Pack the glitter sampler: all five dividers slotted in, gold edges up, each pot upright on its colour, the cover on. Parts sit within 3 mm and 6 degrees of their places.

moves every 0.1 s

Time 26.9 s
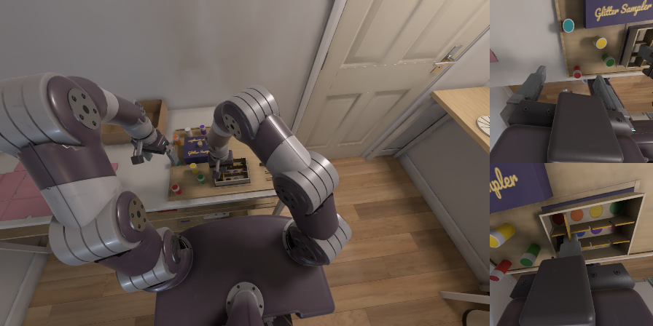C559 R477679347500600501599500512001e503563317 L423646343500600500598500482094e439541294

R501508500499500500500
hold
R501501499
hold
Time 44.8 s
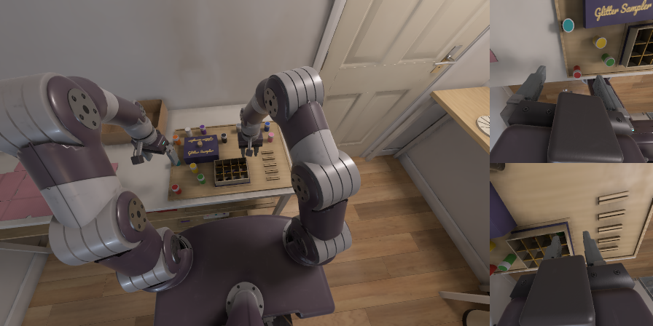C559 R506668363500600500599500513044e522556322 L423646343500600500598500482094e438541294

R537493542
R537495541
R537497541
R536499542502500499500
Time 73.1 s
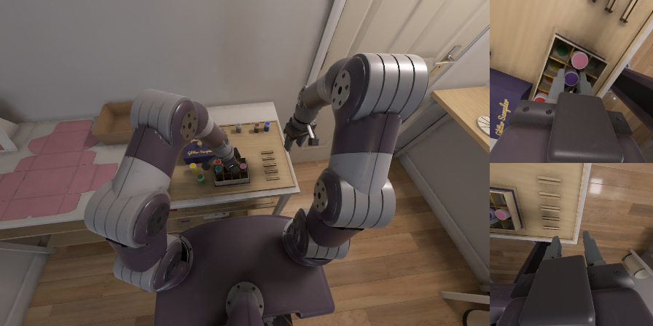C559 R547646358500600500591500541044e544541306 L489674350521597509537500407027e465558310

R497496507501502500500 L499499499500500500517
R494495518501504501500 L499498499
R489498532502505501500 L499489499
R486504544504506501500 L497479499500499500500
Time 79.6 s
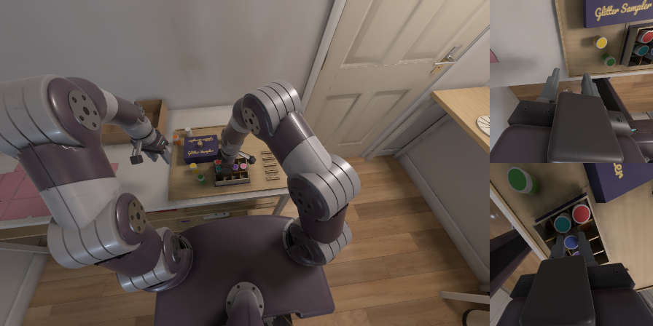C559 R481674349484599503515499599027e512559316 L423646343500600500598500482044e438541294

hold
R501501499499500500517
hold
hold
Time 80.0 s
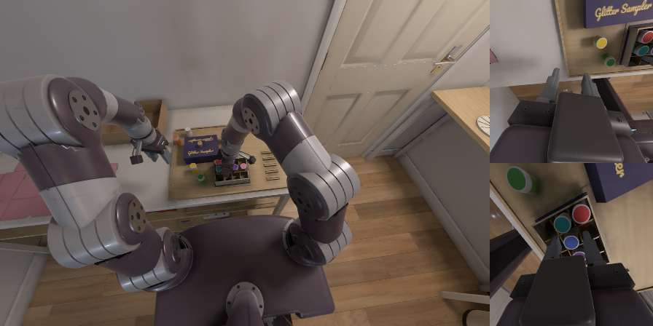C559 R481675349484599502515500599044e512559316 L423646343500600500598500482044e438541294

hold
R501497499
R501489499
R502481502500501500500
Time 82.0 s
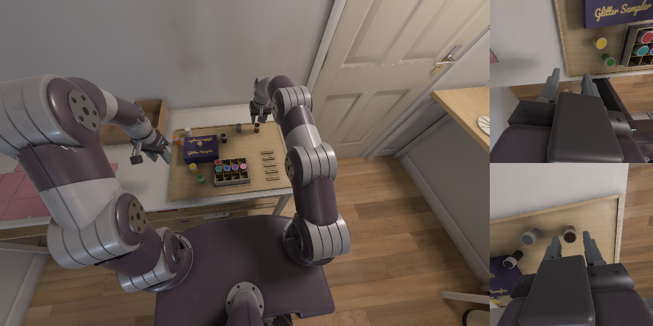C559 R517669413498599515599500512044e530580343 L422646342500600500598500482044e438541293

R500507499
hold
hold
R498505498
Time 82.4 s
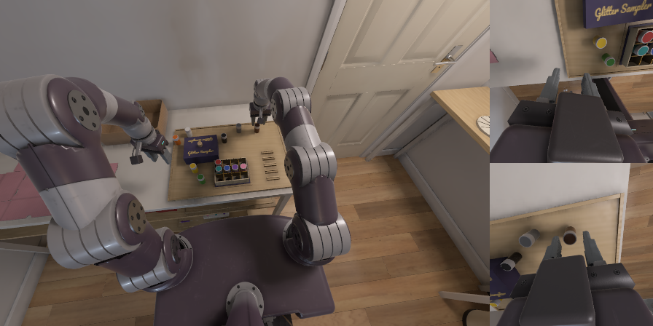C559 R517671413499599516599500512044e530581343 L423646343500600500598500482044e438541293

R496512497
R497512497500500501500
R499508498
R501504498
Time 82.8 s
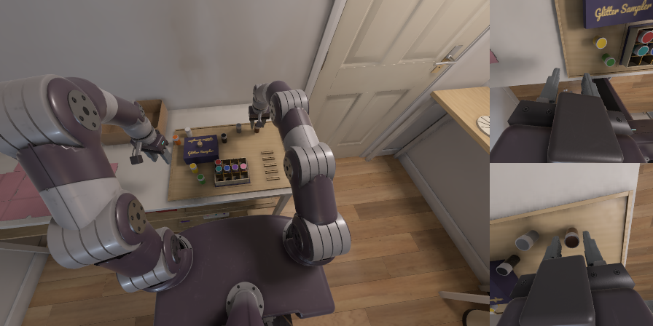C559 R516675412498599515599500512044e529584344 L423646343500600500598500482044e438541293

hold
hold
R500499499500500500479
hold
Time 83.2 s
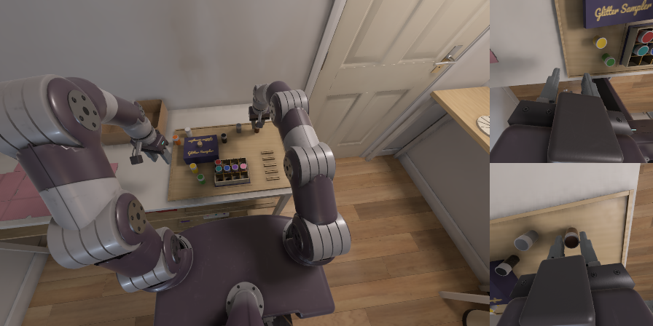C559 R517675412498599515599500512027e529584344 L423646343500600500598500482044e438541293

hold
hold
R500497499
R499489497
R496479492
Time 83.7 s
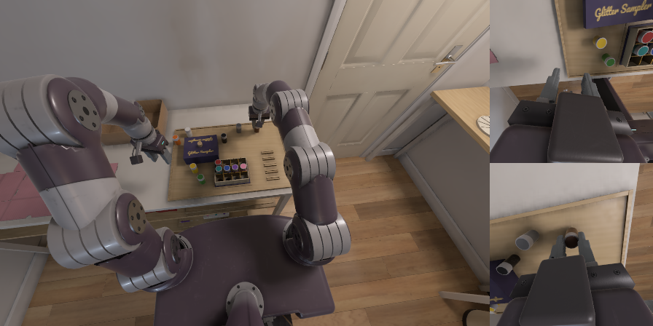C559 R516674412498599516599500512027e529583343 L423646343500600500598500482044e438541293

R488475477
R480476462
R475479455
R473483452
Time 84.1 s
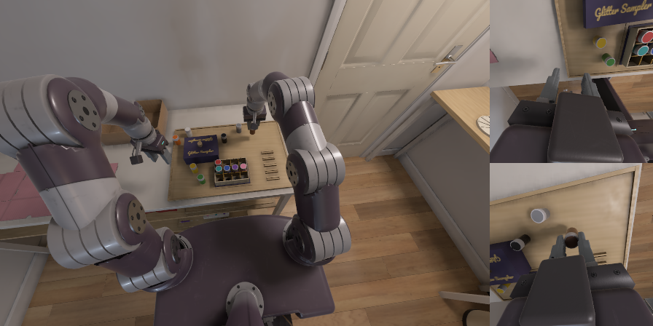C559 R509664399498599517599500512027e525568334 L423646343500600500598500482044e438541293

R472488451
R472490451
R472491451
R472492450
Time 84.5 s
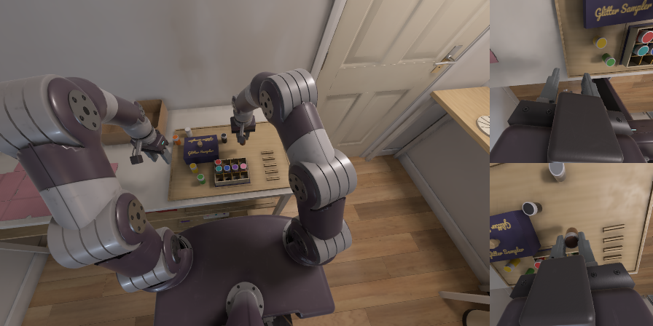C559 R497660378498599516599500512027e520557321 L423646343500600500598500482044e438541293

R472494450
R472495450
R472496450
R472497451
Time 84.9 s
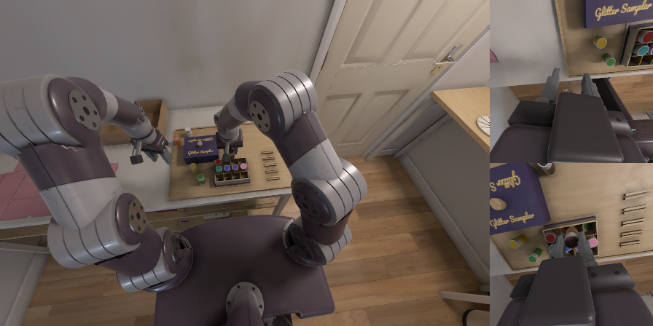C559 R485658357498599516599500512027e515551309 L423646343500600500598500482044e438541294

R473498453
R475500456
R483506468
R490512482
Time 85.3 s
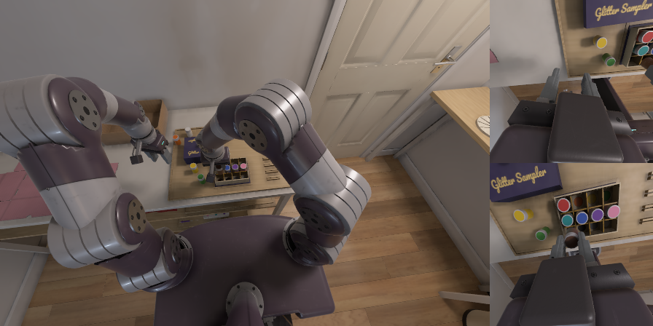C559 R475658341498599516599500512027e510549301 L423646343500600500598500482044e438541294

R496516492
R499515497
R501508499
R501502499
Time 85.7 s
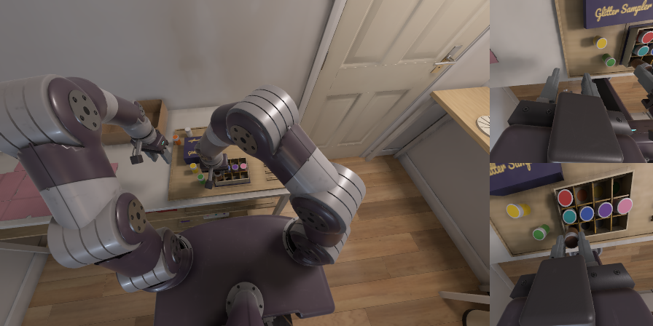C559 R473664338498599516599500512027e507552302 L423646343500600500598500482044e438541294

hold
hold
R502501500
R502505501
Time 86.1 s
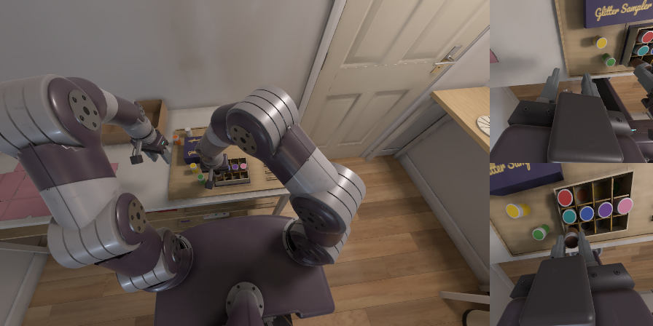C559 R474665339498599516599500512027e507552302 L423646343500600500598500482044e438541294

R502517500
R501526500
R501521499
R501510499
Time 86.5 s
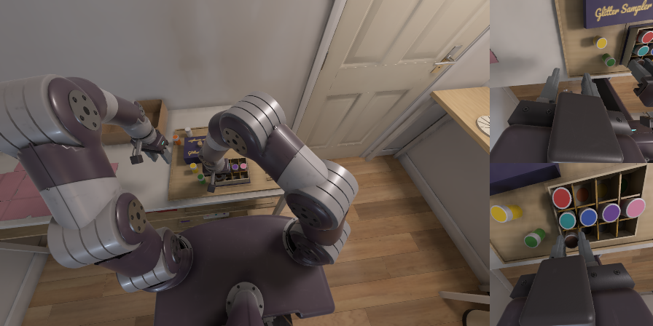C559 R474673339498599515599500512027e503558305 L423646343500600500598500482044e438541294

R500503499
hold
hold
hold
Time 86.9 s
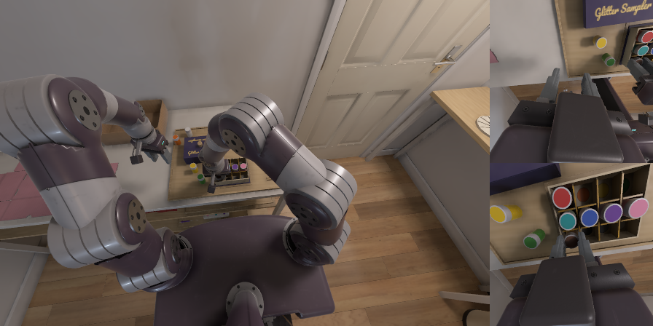C559 R473674339498599516599500512027e503558306 L422646343500600500598500482044e438541294

R500499500
hold
hold
hold
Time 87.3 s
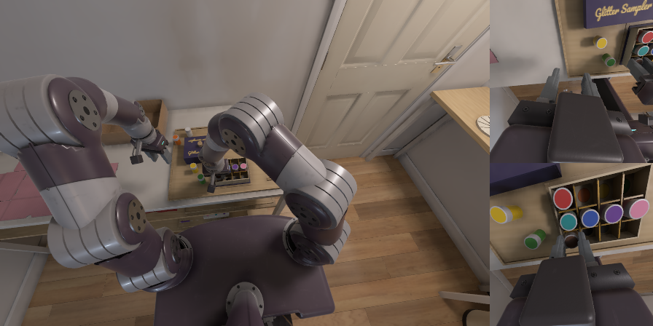C559 R473674339498599516599500512027e503558306 L423646343500600500598500482044e438541294

R502499499501500500517 L500496509501500500500
R502498499 L498495521502500500500
R501490499500500500500 L496500536503499500500
R504480499499500500500 L494506548504499499500
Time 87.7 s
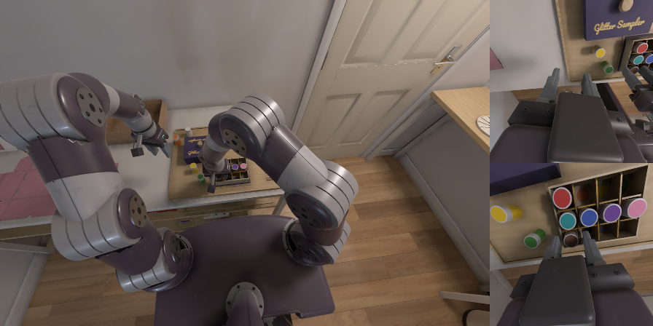C559 R474672339498599516599500512044e504557305 L421645352500600502598500482044e437544299

R515470502498498500500 L494510553504499499500
R529464506498496499500 L494513553505499500500
R540466509497495499500 L494517552505499500500
R547473511497495499500 L494520550505499500500
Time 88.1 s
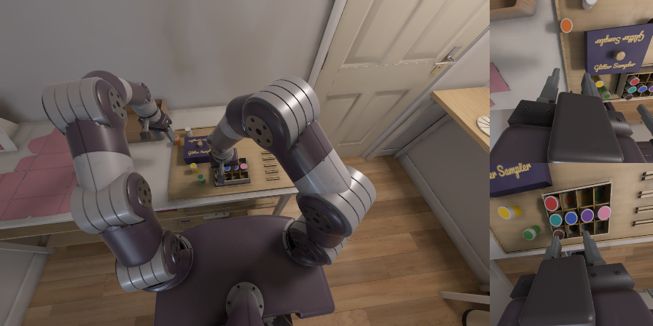C559 R482660341498599514599500516044e515547302 L419650372501600506599500484044e434556314

R550479513497495499500 L494524548505499500500
R552482513497495499500 L494528544504499500500
R552484513498494498500 L495529532504499500500
R553486513498494498500 L498527519
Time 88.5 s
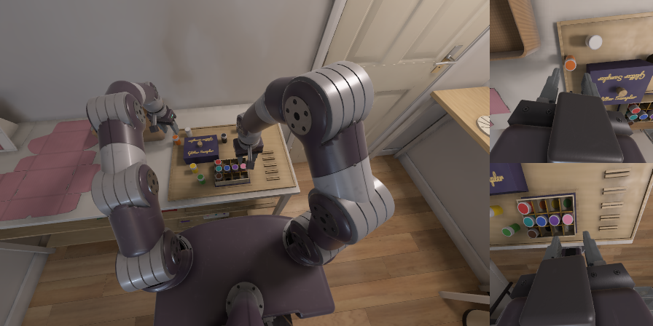C559 R505651346497600509597501525044e528542300 L416663392502599511599500485044e431573326

R554488512497495498500 L500521508
R554489512497495498500 L501515502
R555491513498494498500 L500507499
R554492513498494497500 L500502499501500500500
